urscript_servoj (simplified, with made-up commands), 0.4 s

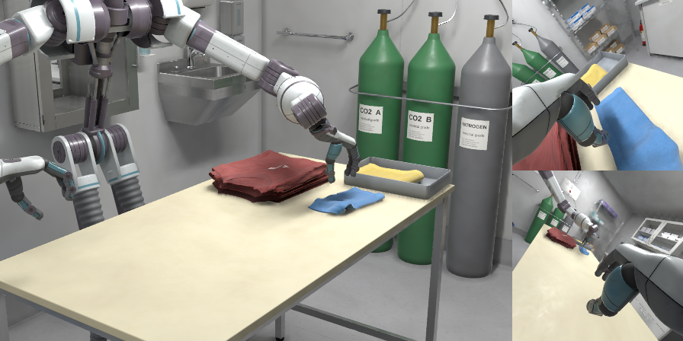R joints 45 77 -42 67 153 -79 -103, 577 -609 183, 18 46 -87, 30 81 50, 60, tips 21 18 153, 30 98 155, 6 98 155. L joints 72 34 -66 81 27 -111 116, 778 301 85, 0 6 -100, -16 -99 -6, 64, tips 22 -15 153, 30 -101 155, 6 -99 155. Torso joints 530. Base. Camera 2035 -1505 764, -64 71 -29, 74 67 0
right: servoj([0.7779, 1.3489, -0.7391, 1.1749, 2.6730, -1.3703, -1.7900])
right: rq_move(127)
right: set_thumb([0.021, 0.018, 0.153])
right: set_index([0.030, 0.098, 0.155])
right: set_middle([0.006, 0.098, 0.155])
left: servoj([1.2480, 0.5859, -1.1470, 1.4220, 0.4698, -1.9307, 2.0252])
left: rq_move(117)
left: set_thumb([0.022, -0.015, 0.153])
left: set_index([0.030, -0.101, 0.155])
left: set_middle([0.006, -0.099, 0.155])
set_torso([0.530])
set_base([0.000, 0.000, 0.0000])

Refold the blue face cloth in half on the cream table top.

right: servoj([0.7783, 1.3483, -0.7389, 1.1737, 2.6732, -1.3714, -1.7902])
right: rq_move(126)
right: set_middle([0.006, 0.098, 0.154])
left: servoj([1.2577, 0.5696, -1.1418, 1.2978, 0.4857, -1.8575, 2.0265])
left: rq_move(129)
left: set_thumb([0.022, -0.017, 0.153])
left: set_index([0.030, -0.097, 0.155])
left: set_middle([0.006, -0.097, 0.155])
